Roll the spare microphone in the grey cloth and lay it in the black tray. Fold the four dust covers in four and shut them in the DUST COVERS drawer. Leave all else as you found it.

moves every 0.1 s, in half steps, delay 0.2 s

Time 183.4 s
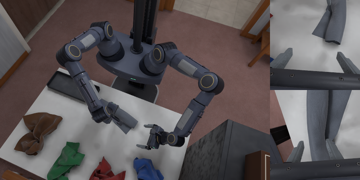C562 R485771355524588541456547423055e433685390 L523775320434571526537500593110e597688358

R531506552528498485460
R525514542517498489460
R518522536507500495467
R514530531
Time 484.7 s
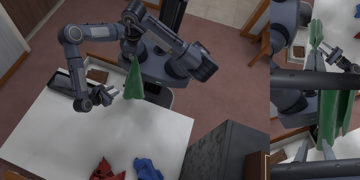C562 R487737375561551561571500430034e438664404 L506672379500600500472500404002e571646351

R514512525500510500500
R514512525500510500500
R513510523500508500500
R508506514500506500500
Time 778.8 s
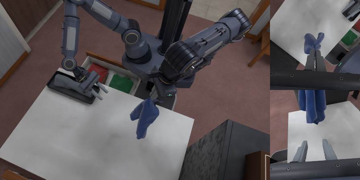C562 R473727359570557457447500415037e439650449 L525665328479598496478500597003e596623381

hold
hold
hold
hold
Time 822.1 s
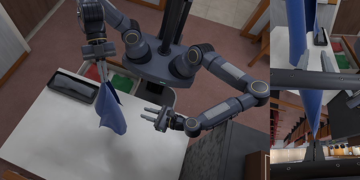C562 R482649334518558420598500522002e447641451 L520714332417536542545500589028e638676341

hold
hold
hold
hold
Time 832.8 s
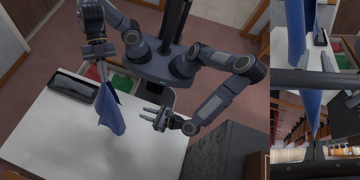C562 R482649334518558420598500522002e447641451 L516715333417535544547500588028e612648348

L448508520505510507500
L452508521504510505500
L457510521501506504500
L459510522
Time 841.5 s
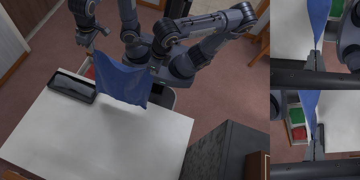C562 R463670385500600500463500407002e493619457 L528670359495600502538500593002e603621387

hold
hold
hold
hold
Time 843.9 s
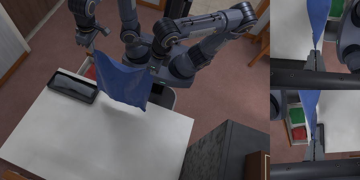C562 R463670385500600500463500407002e493619457 L528670359495600502538500593002e603621387

hold
hold
hold
hold
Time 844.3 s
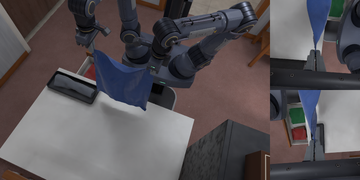C562 R463670385500600500463500407002e493619457 L528670359495600502538500593002e603621387

hold
hold
Re478504509
Re463508514
Re458510514
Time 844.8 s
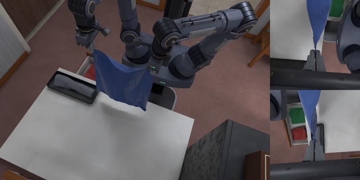C562 R463670385500600500463500407002e492619458 L528670359495600502538500593002e603621387

Re469508510
Re477506507
R503498503e481506505
Re484506504
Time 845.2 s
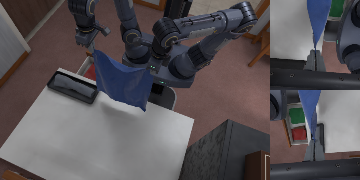C562 R463670385500600500463500407002e485621460 L528670359495600502538500593002e603621387

hold
Re490502502
hold
Re490504502
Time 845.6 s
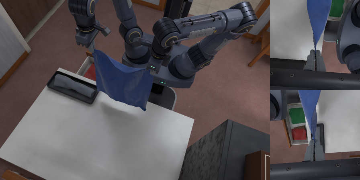C562 R463670385500600500463500407002e483622460 L528670359495600502538500593002e603621387

hold
hold
Re492502501
hold
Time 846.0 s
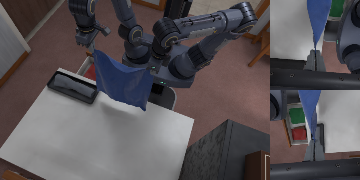C562 R463670385500600500463500407002e481622461 L528670359495600502538500593002e603621387

hold
hold
Re492502501
hold
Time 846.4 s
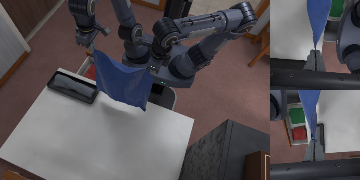C562 R463670385500600500463500407002e480622461 L528670359495600502538500593002e603621387

hold
hold
hold
R517518521506500510500e493506516 L519520521501498497500
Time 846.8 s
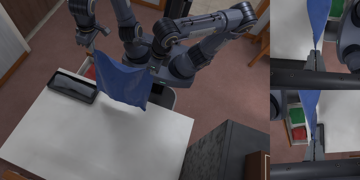C562 R463670385500600500463500407002e479623461 L528670359495600502538500593002e603621387

R528536539514500520500 L534542538503498492500
R532546543519500527500 L537550539503500490500
R520542531518500525500 L526544524503500490500
R505534502511500513500 L509538501504500494500
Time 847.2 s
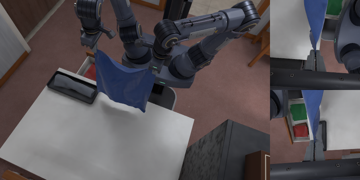C562 R466676391489599508463503407002e478624464 L533677365499600503537497593002e606621390

R495532482508500505500 L498536484507500495500
R487528462506500498500 L487530466506500498500
R481526452 L482526453504500499500
R478524444504500499500 L478524444504500499500
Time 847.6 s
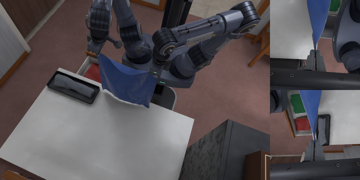C562 R466682388483598515463508408002e478623458 L533684362503600507537492593002e603621387

R478524444504500499500 L480524443504500499500
R482522447504500499500 L482522447504500499500e459510473
R481522452504500499500 L482522453504500499500
R481520452504500499500 L483520455504500499500
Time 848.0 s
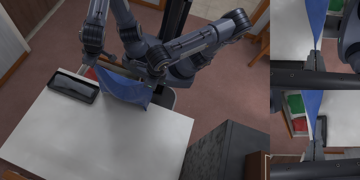C562 R461688377485597518463511408002e477622444 L528690350504599510537489592002e595624380

R481520452504500499500 L482520453504498499500
R482518449504500499500 L482518449504498500500
R480518450504500499500 L481518452504500499500
R481520452504500499500 L483520451504500499500
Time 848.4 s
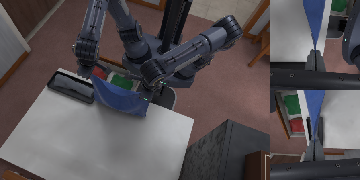C562 R457692366486597521463515408002e476624431 L524694340505599513536486592002e587627374

R482522453504500499500 L482522453504500499500
R481524452 L484524453
R482526453 L482524453
R484528453500498500500 L482526453500500500500
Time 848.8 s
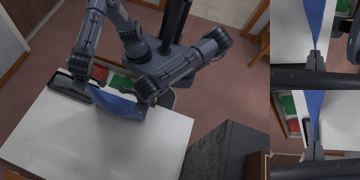C562 R453697356488596524463518409002e475629418 L520699330506598516536482592002e580633366

R484528453 L482528453502500499500
R482530453 L483530455
R482532453500500500500 L483532455
R483532455 L485534455
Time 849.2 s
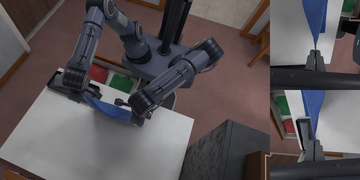C562 R449703345488596524464518409002e473635407 L516705320507598517536481591002e572640360

R484532459502500499500 L485532456500500500500
R490520474 L492520473
hold
hold
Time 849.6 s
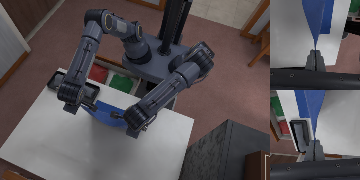C562 R445709337488596525464520409002e472642398 L512711311507598518536481591002e566649354

hold
hold
hold
hold
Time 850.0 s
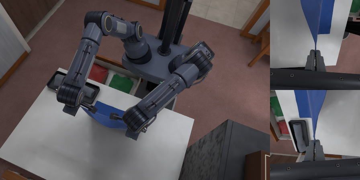C562 R445709337488596525464519409002e472642398 L513711312507598517536481591002e567648354

R502498499
hold
hold
hold
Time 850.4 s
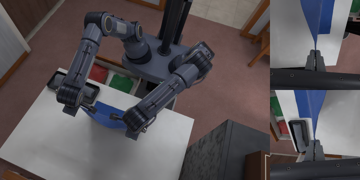C562 R445709337488596525464519409002e472642398 L513711311507598517536481591002e567648354

hold
R501498504
hold
hold
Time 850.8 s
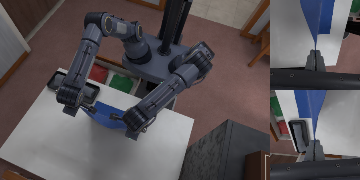C562 R445709337488596525464519409002e472642398 L513711311507598517536481591002e567648354

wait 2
R494514485499500503500 L494514485
R487530466 L488530468498500501500
R482542458498500501500 L485542456498500501500
R482544460496500501500 L485542456496500501500
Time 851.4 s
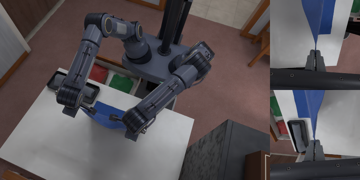C562 R444712334487596524464518409002e472645394 L511714308507598517536482591002e564652352

R486542463494500502500 L486542463496500501500
R486544465494500502500 L486544465494500502500
R485548461493500503500 L486550463493500503500
R484552459491500504500 L487552460491500504500
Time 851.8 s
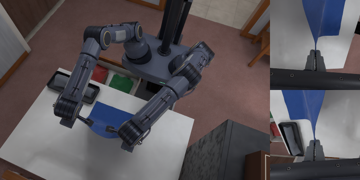C562 R440721325487597522463516408002e471654387 L508723300506599515537484592002e558663348

R486556463489500504500 L488556464489500504500
R490556474487500505500 L491556471488500507500
R497558493485500506500 L496560491486500508500
R505556509483500506500 L505556507483500506500
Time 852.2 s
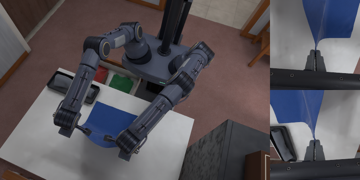C562 R437733317484598515463508407002e469661383 L505734292503600508537491592002e556670346

R507536512 L507536512487498505500
R505512507494500502500
hold
R503498501
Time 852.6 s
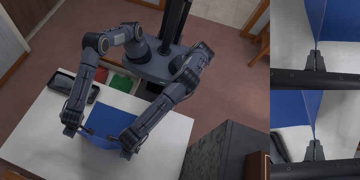C562 R437741319481598508463500407002e469658386 L505742293500600500537500593002e560664347

hold
hold
hold
hold
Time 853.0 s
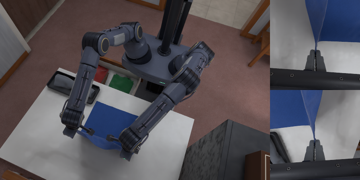C562 R437741318481598508463500407002e469657386 L505742293500600500537500593002e560664347

R501498502
hold
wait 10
Le510512487
Le520518479
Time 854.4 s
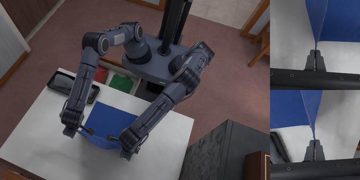C562 R437741318481598508463500407002e469657386 L505742293500600500537500593002e560664347

L503500501500500500500e523522476
Le521524477
Le519524478
L503498503e518524480
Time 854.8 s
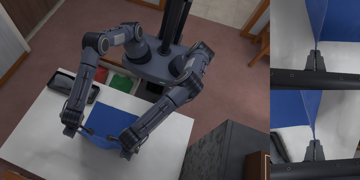C562 R437741318481598508463500407002e469657386 L505742293500600500537500593002e564667342

R502496506 L504498505e519522482
R502492527498500501500 L509494524498500501500e531496490
R503488552496500501500 L517490549496500501500e543462500
R508490570494500502500 L522488567494500502500
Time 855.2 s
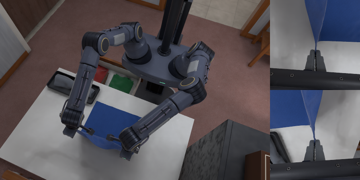C562 R437741320481598507463500407002e468656387 L506742294500600500537500593002e569669339

R512492570494500502500 L523492566494500502500
R518498564493500503500 L524500562494500502500
R521502559491500504500 L524504557491500505500
R524508555489500504500 L524508557490500506500
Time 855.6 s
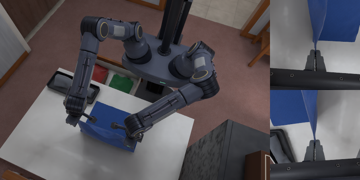C562 R439740333479598503463495407002e468644398 L510741307499600495537505593002e578658342

R524512555489502504500 L524510555489500504500
R522514552489500504500 L523514553489500504500
R520518552488500507500 L522518552487500505500
R519520550488500507500 L519522550485500506500
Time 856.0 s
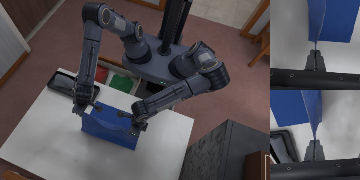C562 R443742344476597495463486408002e470636407 L514744318495599487536514592002e584649347

R517524549485500506500e522480519 L517524549485500506500
R512530547485500506500 L517530549485500506500
R509534546485500506500 L515532545485500506500
R510538543485500506500 L514536542485500506500
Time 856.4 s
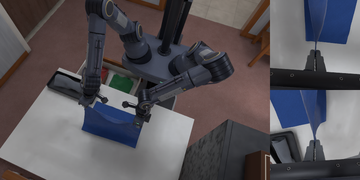C562 R446748354472595486464476410002e475632412 L518749328491597477536525590002e584643352

R511540541485500506500 L514538537485500506500e469492520
R514544537487500505500 L514540537487500505500
R516544535489500504500 L515540533489500504500
R516542530489500504500 L513540529489500504500
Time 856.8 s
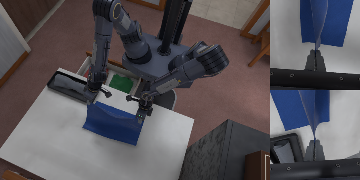C562 R448756362468592476465465413002e486632405 L520757336487594467535535587002e577641357

R513542529489500504500 L513544529489500504500
R508540525488502507500 L511544528489500504500
R505542524488502507500 L510544526489500504500
R506542521489500504500 L509542522489500504500
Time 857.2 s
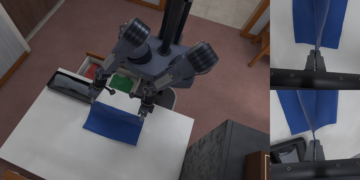C562 R451765368466589470466458416002e514648383 L523766341485591460534542584002e568644359

R508542521491498504500 L508540521491500505500
R508542521491500504500 L507540519491500505500
R508542521491500504500e524590463 L507540519491500504500
R511546522491500504500 L509544522493500503500e473560470
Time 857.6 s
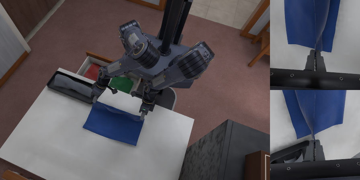C562 R452774372463585464467451419002e522666373 L524775345482587455532549581002e561652355

R511546522 L507542523494500502500e484566463
R506532517496500501500 L506528517e494548472
R503514507 L503510507498500501500
R501502504
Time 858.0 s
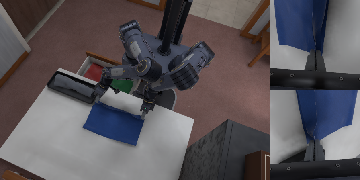C562 R454783375461583460468447421002e526682368 L526783349481585451532553579002e557663349

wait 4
L500500500
hold
hold
hold
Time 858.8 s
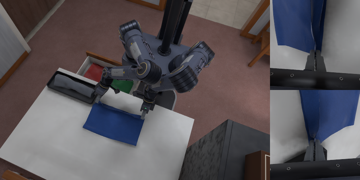C562 R454783376461583460468447421002e526682368 L526783349481585451532553579002e557664348

Le506506493
Le517514483
Le526522473
R500492500502500499500 L501494497e530516473
R496472491506500498500 L498474490504500499500e536482488
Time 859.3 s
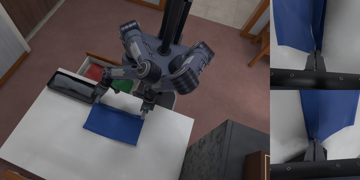C562 R454783376461583460468447421002e526682368 L526783349481585451532553579002e560666345

R495452481509500496500 L495454482509500496500e543448507
R493444477511500496500 L491444478512500498500
R491444476511500496500 L490446474511500496500
R489446472513500495500 L489448472513500495500
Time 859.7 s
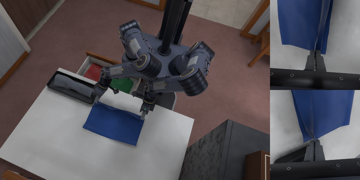C562 R453776372463586464467452419002e523667372 L525776346482588455532548582002e568658346

R489450472513500495500 L488452470513500495500
R489456472513500495500 L488456470513500495500
R491464476512500493500 L489462472513500495500
R491470476512500493500 L491466476511500496500
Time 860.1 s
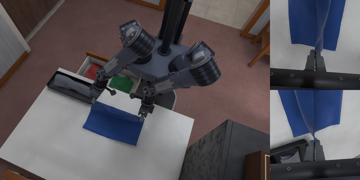C562 R451766367467590472466461415002e511646385 L522766339485592464534539585002e576649350

R486468475507500497500 L490472480509500496500
R485466478506500500500 L491478482509500496500
R493472481510500498500 L494478479509500496500
R492470473511500496500 L491472471511500496500
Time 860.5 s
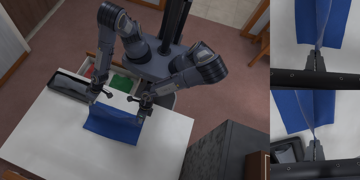C562 R448759361469593478465468412002e480634404 L520760335488595471535532588002e581647349

R488468464515500494500 L487468462513500495500
R486466458516500492500 L483466457515500494500
R485466455516500492500 L485466455517500494500
R484466453515500494500 L481468452517500494500
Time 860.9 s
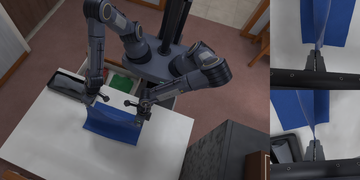C562 R445753354472595488463478410002e469636410 L517754327491597479536522591002e585650346

R482468449515500494500 L480468448515500494500
R478468442515500494500 L478468442515500494500
R475470441515500494500 L476470438513500495500
R476474438515500494500 L476476438515500494500
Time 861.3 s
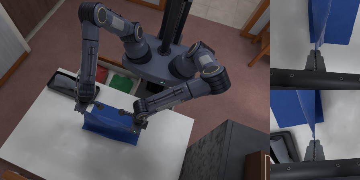C562 R441746343477597498463490408002e465641405 L513748316496599491537510592002e584656342

R478482442513500495500 L478484442512500493500
R478492444511500496500 L478494444510500494500
R479502446509500496500 L478502444507500497500
R482512453507500497500 L483512451507500497500
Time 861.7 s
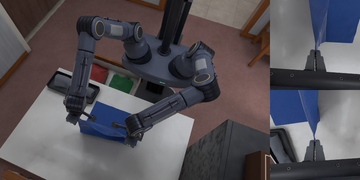C562 R436743331481598508462500407002e463650395 L508744304500600500537500593002e576666339

R487518466 L488518464
R497530493499500503500 L499530492498500501500
R507538519491500505500 L510538520491500504500e525496492
R518530540485498506500 L518528540485500506500e545470495
